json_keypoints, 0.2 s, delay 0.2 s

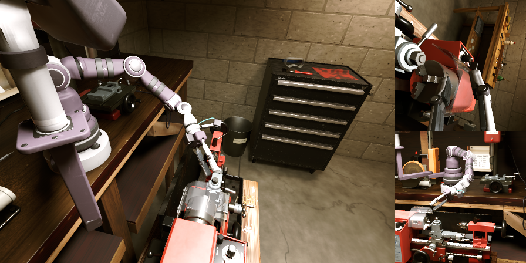R 286 -269 1065, -7 -87 -48, 19 -49 85, 24. Camera 26 -574 1465, 47 67 -58, 84 -54 5
{"arm": {"points": [294.5, -164.3, 1122.7, 282.0, -258.4, 1046.0, 290.5, -279.8, 1083.7]}}

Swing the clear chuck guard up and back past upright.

{"arm": {"points": [293.8, -175.3, 1109.9, 281.7, -269.6, 1033.5, 290.0, -290.9, 1071.2]}}
